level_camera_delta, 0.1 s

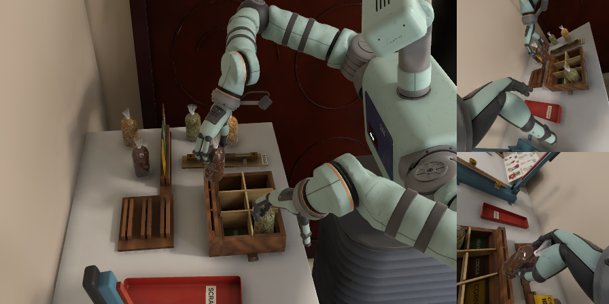R -34 730 846, -1 100 1, -68 0 -73, 34, tips 13 15 105, 18 62 105, 4 61 105. L 97 673 581, -1 100 0, 77 1 -64, 81, tips 13 10 103, 18 -89 104, 3 -89 106. Base. Camera 923, 0 65 76, 100 0 0

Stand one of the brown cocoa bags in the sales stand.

R537518480499494499497t500502500i500499500m500500500 L500500500500500500500t500500500i500500500m500500500 B500500500
